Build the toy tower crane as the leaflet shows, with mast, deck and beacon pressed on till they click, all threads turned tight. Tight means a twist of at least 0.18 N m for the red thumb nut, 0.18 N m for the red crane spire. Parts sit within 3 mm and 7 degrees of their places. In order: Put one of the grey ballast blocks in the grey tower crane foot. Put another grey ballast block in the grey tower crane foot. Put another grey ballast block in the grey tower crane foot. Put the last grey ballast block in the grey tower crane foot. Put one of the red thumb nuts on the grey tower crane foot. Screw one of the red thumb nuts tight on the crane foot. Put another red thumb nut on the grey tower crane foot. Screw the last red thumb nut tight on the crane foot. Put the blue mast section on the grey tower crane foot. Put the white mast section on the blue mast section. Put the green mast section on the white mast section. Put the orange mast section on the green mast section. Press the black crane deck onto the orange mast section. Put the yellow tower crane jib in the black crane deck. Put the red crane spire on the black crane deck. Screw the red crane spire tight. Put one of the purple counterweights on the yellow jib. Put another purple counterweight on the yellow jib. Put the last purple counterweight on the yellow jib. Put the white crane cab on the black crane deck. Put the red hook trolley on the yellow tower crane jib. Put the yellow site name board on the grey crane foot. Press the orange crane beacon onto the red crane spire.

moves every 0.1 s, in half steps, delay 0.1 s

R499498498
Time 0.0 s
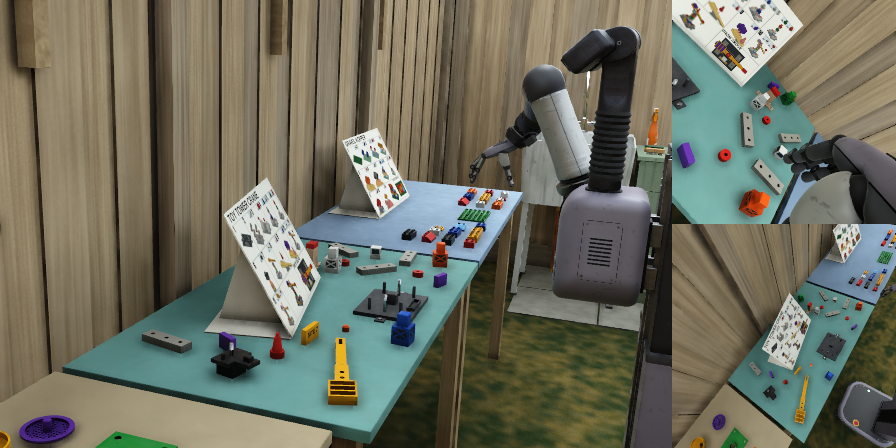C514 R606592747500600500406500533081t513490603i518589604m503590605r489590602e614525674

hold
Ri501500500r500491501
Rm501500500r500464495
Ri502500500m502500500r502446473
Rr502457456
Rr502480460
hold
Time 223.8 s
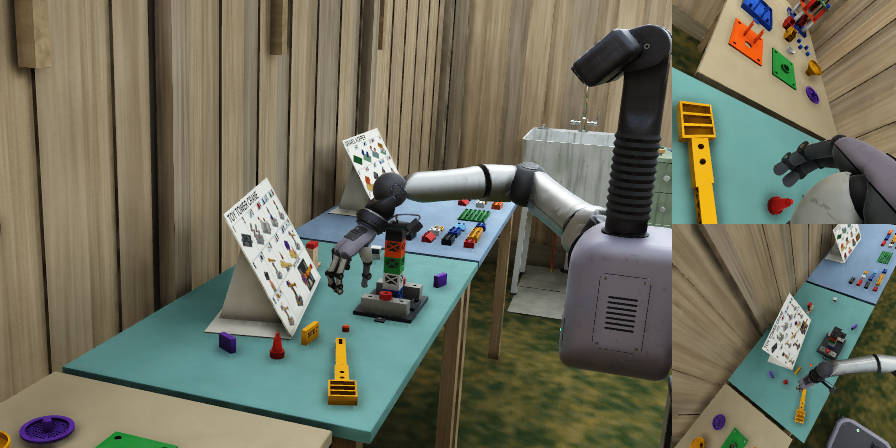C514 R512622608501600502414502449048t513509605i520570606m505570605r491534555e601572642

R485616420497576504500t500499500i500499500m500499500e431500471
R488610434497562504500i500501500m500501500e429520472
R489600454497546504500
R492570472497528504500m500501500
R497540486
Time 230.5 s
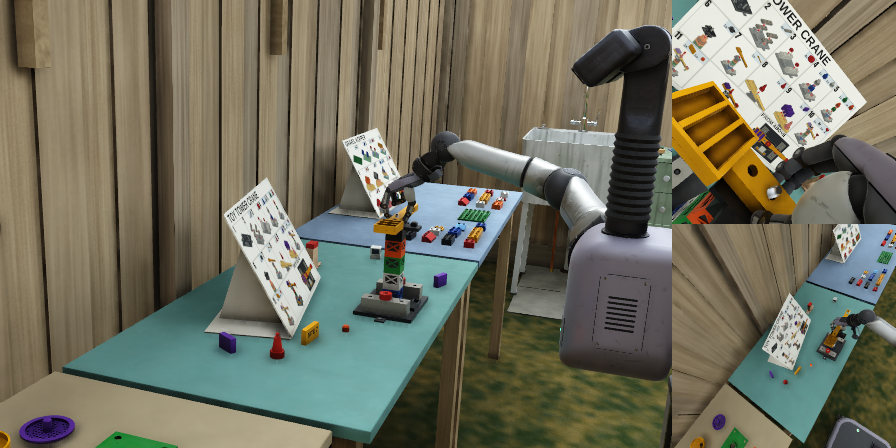C514 R541606694499600500405499532021t514522604i520555605m506555605r491536547e624576646

hold
Rt500510498i499495499m500495499
Rt501500500i500501500m500499500
Rt500499500i500502500m500502500
R501492497500498500500t500498500i500503500m500503500
R501458497500490500500t500497500i500504500m500504500
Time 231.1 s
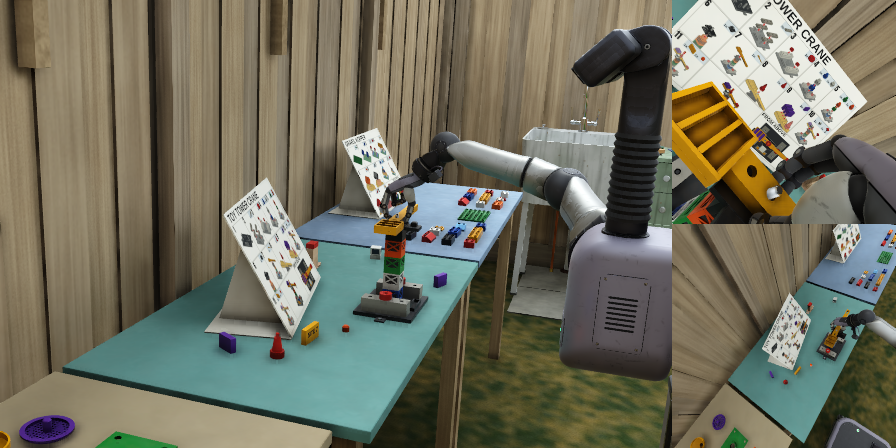C514 R541606694499600500405499532025t514520605i520557605m506557605r491536547e624576646

R497420495500480500500t500493500i500507500m500508500r500499502
R485396481500458500500t500486500i500514500m500514500r500499504
R470396459501440497500t499488500r500498505
R445420429502436499500t499493500r500499505
R424448402502444499500r500499504e433476483
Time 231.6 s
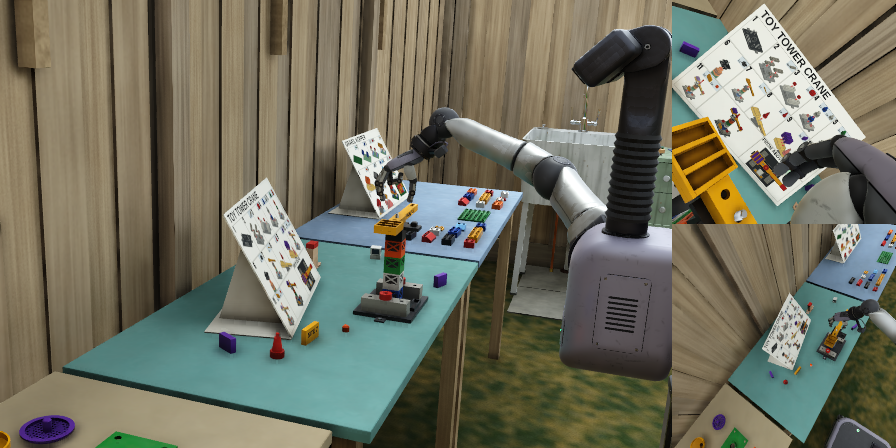C514 R537589690499600500400499505053t513507605i520572605m506572606r491534553e613567643

R409474383500454500500
R403488375500462500500
R399498372499466498500
R399504372500470500500
R402516373500472500500
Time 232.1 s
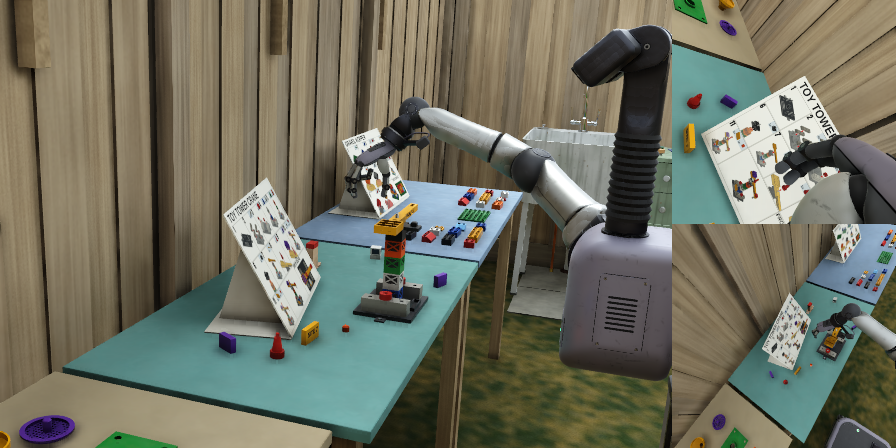C514 R520586669500600500402500479054t513506605i520573605m506572606r491533555e604565641

R406530376500476500500
R409552383500480500500
R415572389500486500500
R422592399e455528487
R428604405e456536489
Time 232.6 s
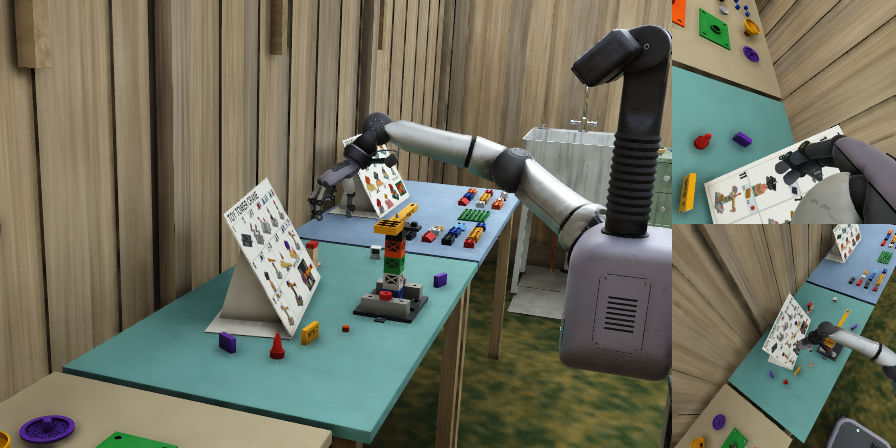C514 R500597644501600500406501465054t513506605i520573605m506572606r491533555e591566636

R430612410
R434614413
R434616413
R434618413
R436616416
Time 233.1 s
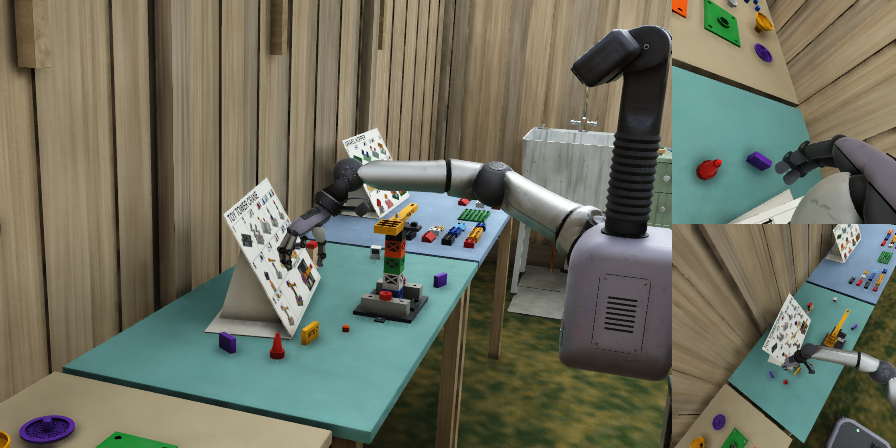C514 R488618629501600500407501465054t513506605i520573605m506572606r491533555e583571633

R440614421
R454608438
R470598455
R484568474
hold
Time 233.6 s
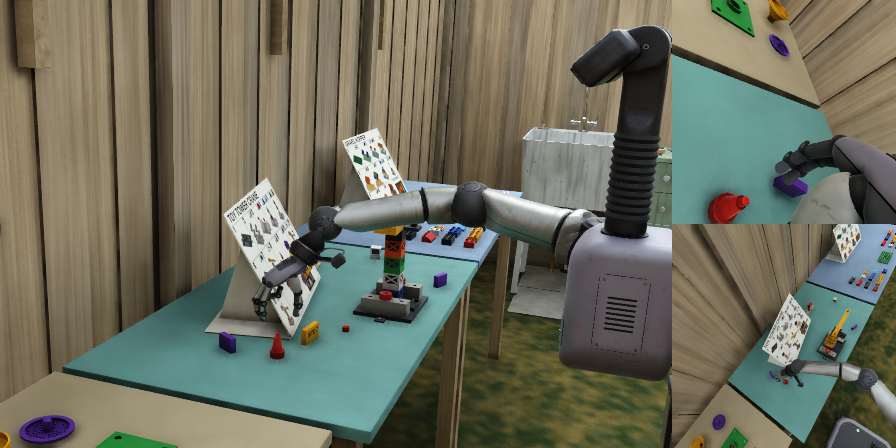C514 R477641616501600500407501465054t513506605i520573605m506572606r491533555e571582624

hold
R501502497
hold
hold
R501522497t500504500i500496500m500496500
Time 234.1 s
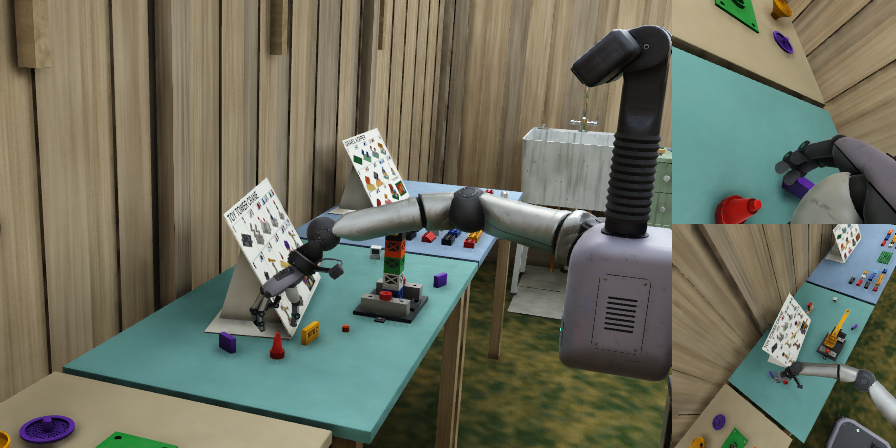C514 R477643615500600500406500465054t513506605i520573605m506572606r491533555e570583624

R503544496i500495500m500495500
R503562496500498500500t500504500m500495500e495540498
R501566497t500504500i500495500m500495500e495548494
R501560497t500504500i500495500m500494500e494540492
R501548497t500504500i500495500m500494500e494532492
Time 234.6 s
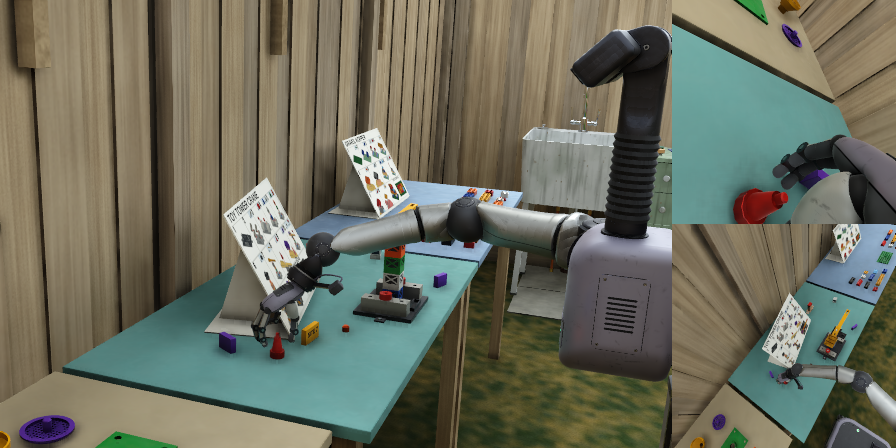C514 R477653615500600500407500464041t513512605i520565605m506565606r491533555e569590623

R501530497t500504500i500495500m500494500
Rt500504500i500495500m500494500
R501504497t500505500i500495500m500494500
Rt500505500i500495500m500494500
Rt500505500i500495500m500494500
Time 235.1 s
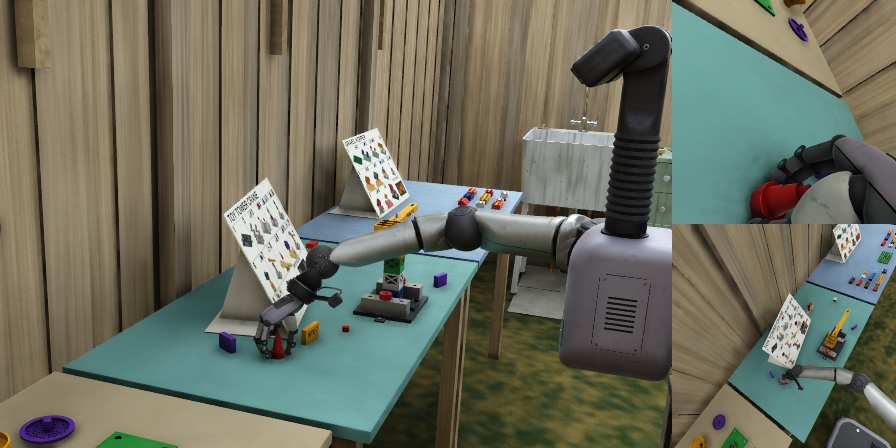C514 R477657615500600500407500464027t513518605i520558605m506556606r491533555e569592622

Rt500501500i500495500m500499500
Ri500494500
Rt500505499i500498500m500497499
Rt501512498i500497499m499494498r500500499
Rt501516496i499496498m499492497r500500497
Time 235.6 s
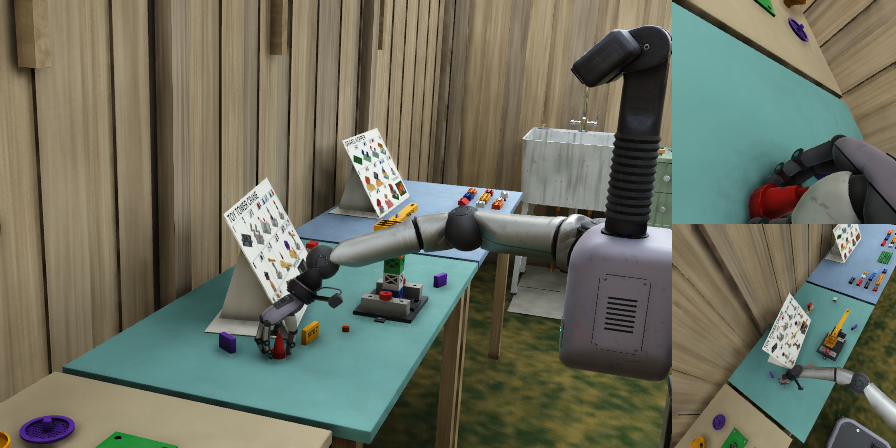C514 R477657615500600500407500464024t513518605i520554606m506554606r491533555e569592622

Rt501514497
Rt501514497i499494498
Rr500500498
Rt500513497r500500498
R501492497
R506458495r500501498
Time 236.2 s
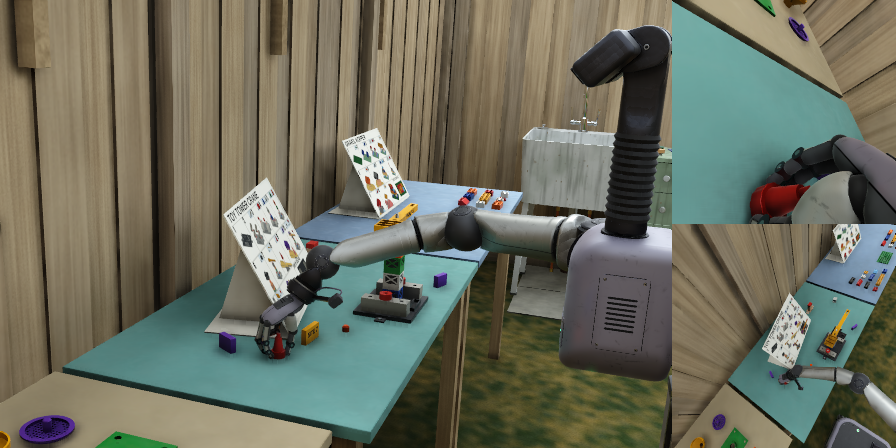C514 R477657615500600500407500464022t513519605i520554605m505554606r491534550e569592622

R514416488
R527378479
R544362468r500501498
R554354461t500514496m500492497e557404536
R558354456t501516496i499493498m500491497
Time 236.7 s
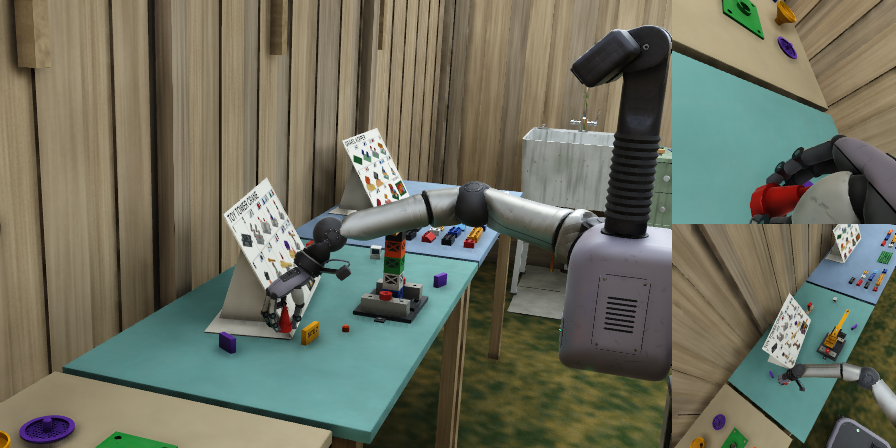C514 R481639612500600500407500464022t513519605i520554605m505554606r491535548e573581627

R558352456t501517496r500501499
R559352453t501518495i499492497m500490496
R559352453
R556360457i499492498e549436504
R542398469
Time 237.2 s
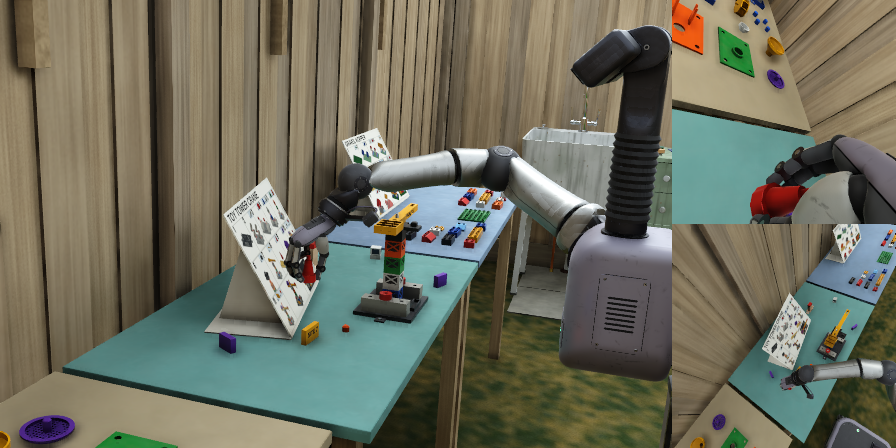C514 R492610603500600500407500464022t513520605i520554605m506554606r491536547e584563631

R524442481
hold
hold
hold
hold
B500498500
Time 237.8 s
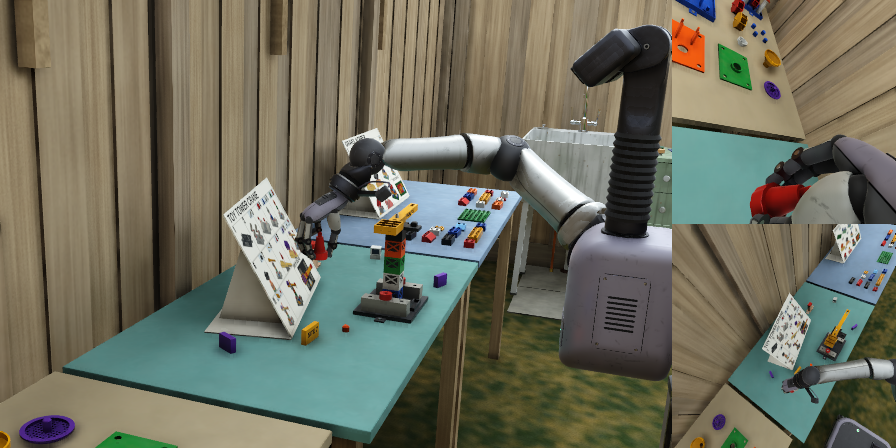C514 R496601600500600500407500464022t513520605i520554605m506554606r491536547e589558631

B501492500
R502498499 B503483500
B504473501
B505465501
B506457501
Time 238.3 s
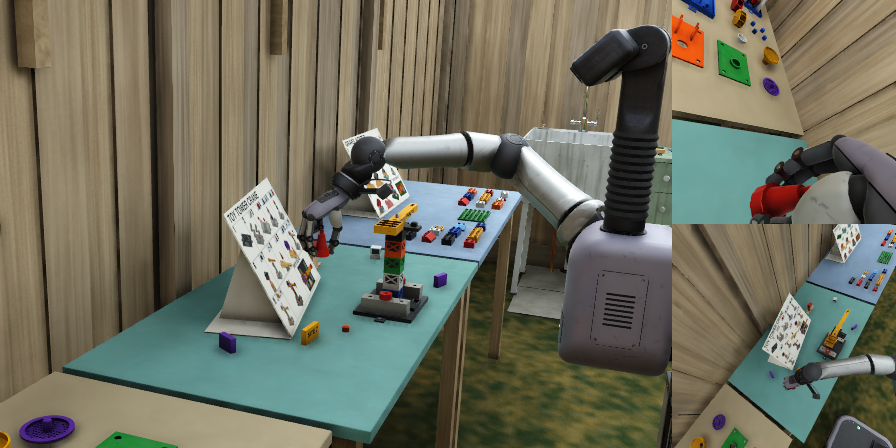C514 R497600606500600500407500464022t513520605i520554605m506554606r491536547e590558637

B507451500
B508445501
B508440501
B509435501
B510432501
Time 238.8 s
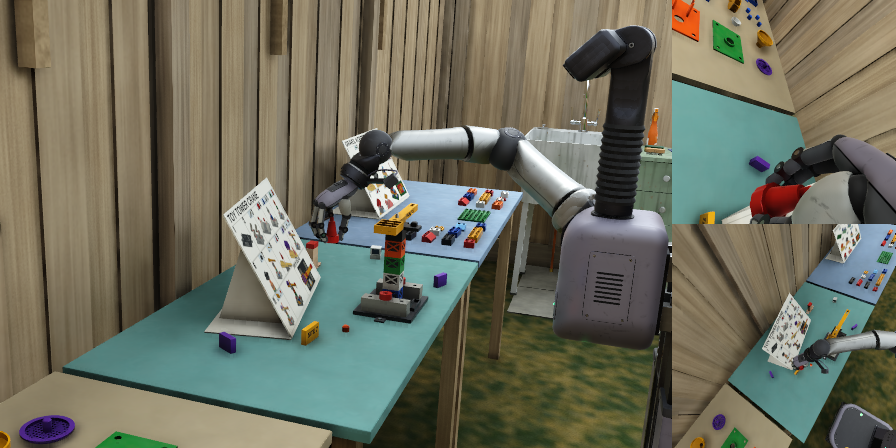C514 R503600636500600500407500463022t513520605i520554605m506554606r491536547e596558671

B510431501
B510431501
B510431501
B509433501
B509436501
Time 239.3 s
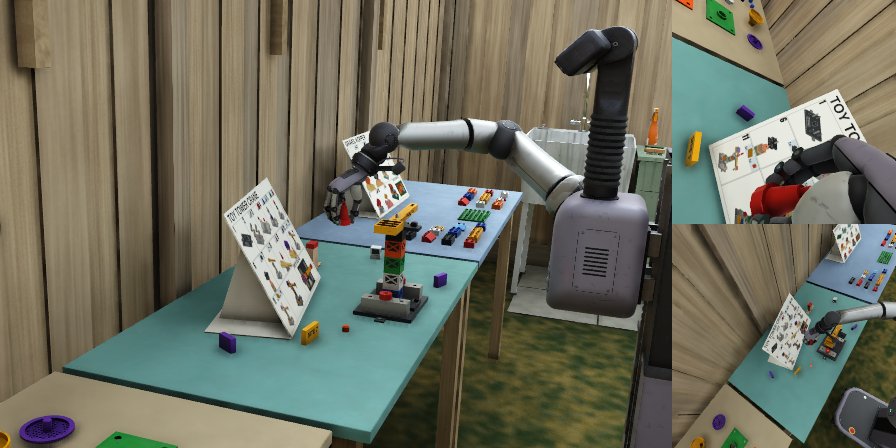C514 R509600670500600500407500463022t513520605i520554605m506554606r491536547e601558701

B508440501
B508445501
B507452501
B506459501
B505466501
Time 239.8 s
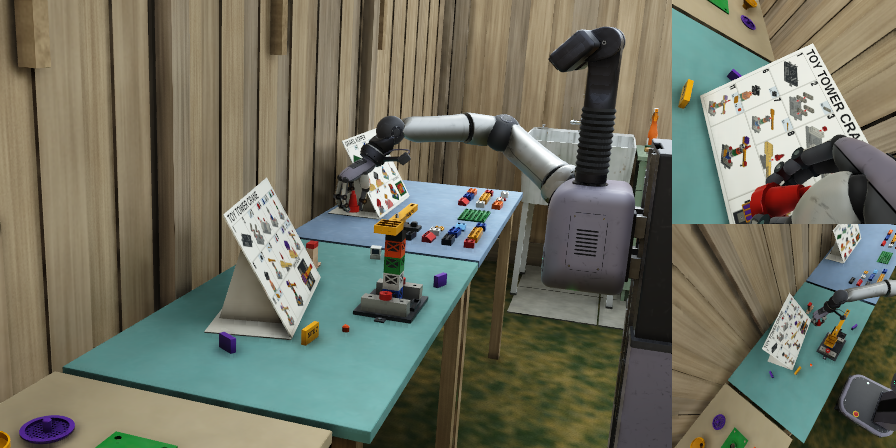C514 R515600703500600500407500463022t513520605i520554605m506554606r491536547e607557736

B504475500
B502484500
B501492500
hold
hold
